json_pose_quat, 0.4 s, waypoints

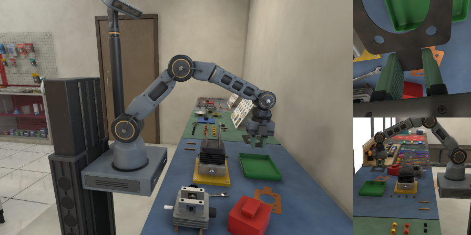R 586 69 155, 0 -1 -100, 100 0 0, 27. Base. Camera 382 -715 456, -16 96 -25, 99 17 1
{"arm": {"position": [0.586, 0.069, 0.155], "rotation": [0.001, 0.706, 0.708, -0.004], "gripper": 0.027}, "base": [0.000, 0.000, 0.000]}

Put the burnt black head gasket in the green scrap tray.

{"arm": {"position": [0.606, 0.072, 0.081], "rotation": [0.003, 0.710, 0.705, -0.001], "gripper": 0.022}}
